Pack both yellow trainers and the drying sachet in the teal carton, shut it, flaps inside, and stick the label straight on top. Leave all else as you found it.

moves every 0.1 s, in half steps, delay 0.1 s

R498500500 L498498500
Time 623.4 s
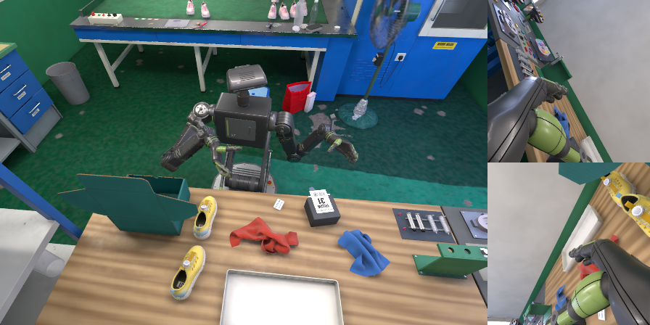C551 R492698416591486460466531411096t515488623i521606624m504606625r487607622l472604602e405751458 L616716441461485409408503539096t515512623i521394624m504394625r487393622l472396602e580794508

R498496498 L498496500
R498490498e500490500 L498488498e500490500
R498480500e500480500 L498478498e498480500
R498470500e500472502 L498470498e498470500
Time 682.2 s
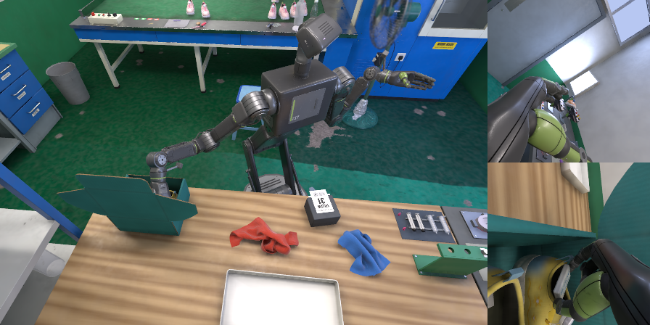C551 R414734376460587470560500420029t514516624i515576625m506545562r490543556l478542551e459717461 L697656493521485404403504478096t515512623i521394624m504394625r487393622l472396602e628734526

Rt500497500i500503500
Ri500502499
hold
Rt501497500i500504500m500499504r500498502l500499501
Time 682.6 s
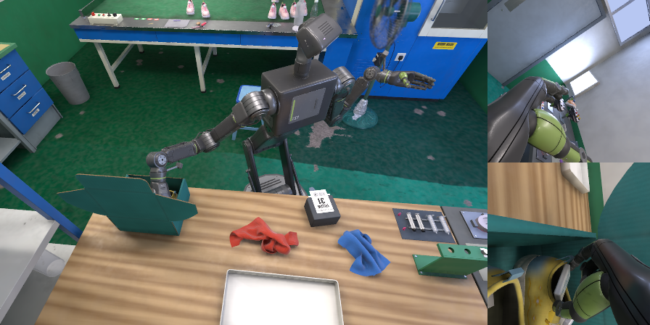C551 R414734376460587470560500420034t514513625i515579625m506545562r490543556l478542551e459717461 L697656493521485404403504478096t515512623i521394624m504394625r487393622l472396602e628734526

Rm500498507r500499504l500500503
Rt501498500m500499509r500497505l500499503
Rr500499506l501498506
Rt501497500i500503500m500501504
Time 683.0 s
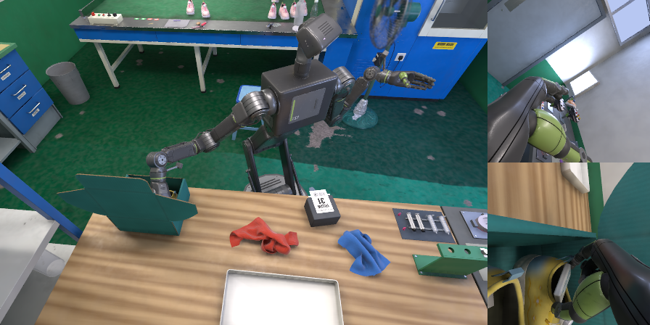C551 R414734376460587470560500420038t515510625i515583625m506543569r490541560l478541554e459717461 L697656493521485404403504478096t515512623i521394624m504394625r487393622l472396602e628734526

Rt500497500m500500503r500501503l500500503
Rm500500502r500500502l500500502
Ri500501500r500500502
hold
hold
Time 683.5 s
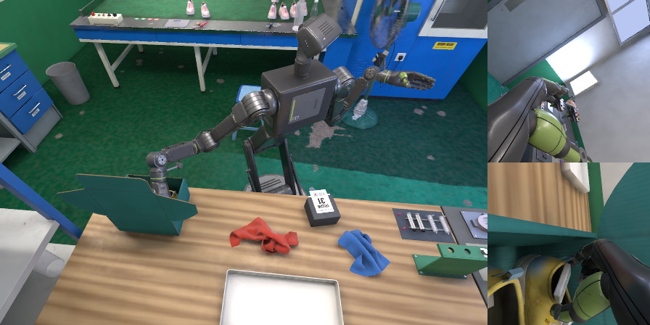C551 R414734376460587470560500420043t515507625i515586625m506543574r490540566l479539559e459717461 L697656493521485404403504478096t515512623i521394624m504394625r487393622l472396602e628734526

hold
R502496498
R502486500
R502472500
R504454502
R509436507500498500500
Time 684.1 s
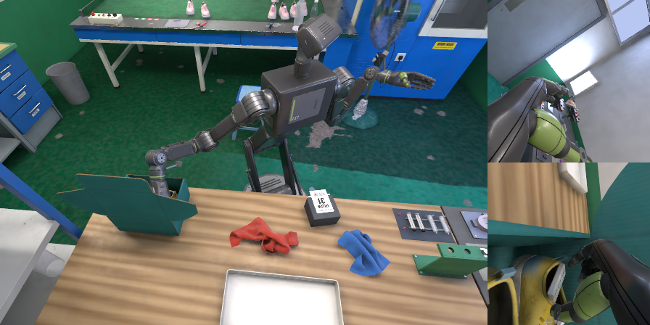C551 R414730376460587470560500420043t515507625i515586625m506543574r490540566l479539559e458716461 L697656493521485404403504478096t515512623i521394624m504394625r487393622l472396602e628734526

R519428510498498496500
R535430513495498490500
R555442511492496483500
R577456503490492477500
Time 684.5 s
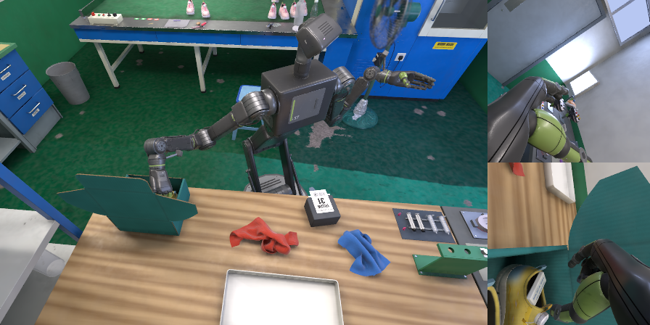C551 R419715378465588467562495421043t515507625i515586625m506543574r490540566l479539559e455713461 L697656493521485404403504478096t515512623i521394624m504394625r487393622l472396602e628734526

R592468495489492475500
R600472492493492473500
R602474490495492470500
R602478490497490472500
